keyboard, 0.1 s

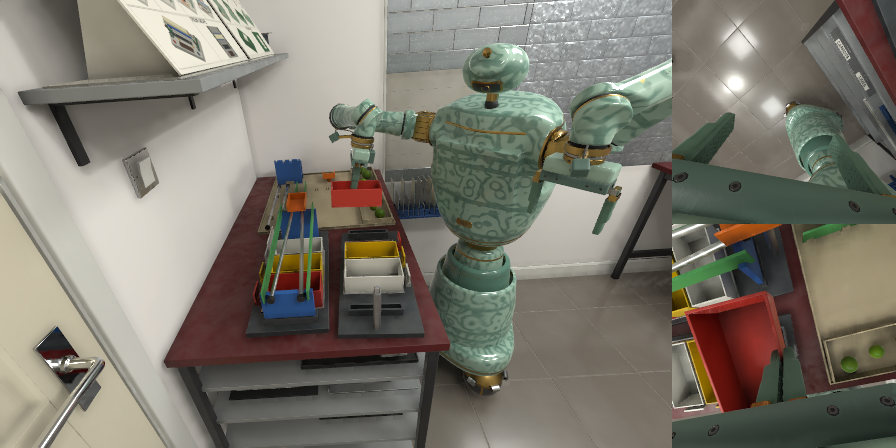R 32 394 925, -21 98 -4, 0 4 100, 2. L 448 342 572, -1 100 -1, -62 0 78, 110. Base. Camera 592, -3 50 87, 100 6 0

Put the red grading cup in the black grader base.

R> d9 f18 s14 x2
